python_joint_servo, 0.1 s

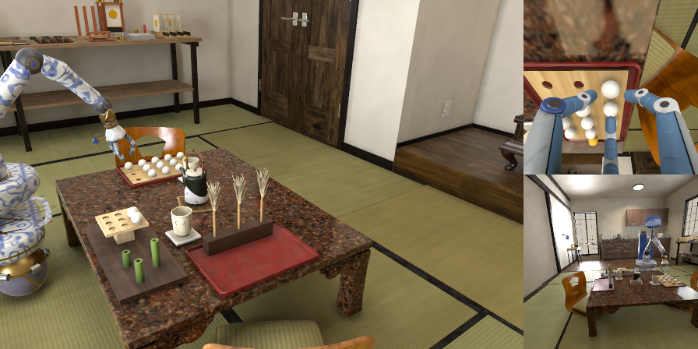R joints 1 35 11 101 -17 30 -39, 593 61 408, 26 0 -97, 48 87 12, 46, tips 0 -31 147, 27 15 147, -27 16 147. Torso joints 45. Base. Camera 161 -1752 1099, 50 76 -40, 84 -54 2
arm.servo_j([0.015, 0.620, 0.192, 1.768, -0.299, 0.524, -0.680])
arm.gripper.move(0.046)
arm.move_thumb(0.000, -0.031, 0.147)
arm.move_index(0.027, 0.015, 0.147)
arm.move_middle(-0.027, 0.016, 0.147)
torso.move(0.045)
base.move(0.000, 0.000, 0.000)

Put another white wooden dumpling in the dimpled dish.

arm.servo_j([0.017, 0.627, 0.191, 1.767, -0.300, 0.517, -0.681])
arm.move_thumb(0.000, -0.030, 0.147)
